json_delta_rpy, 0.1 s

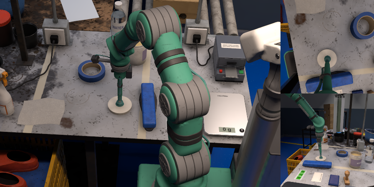R 270 -457 809, 1 -4 -100, 6 -100 4, 0. Camera 186 786 2133, 0 -70 -71, -100 -4 3

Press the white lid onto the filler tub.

{"arm": {"position": {"x": 0.0, "y": -1.0, "z": 9.9}}}
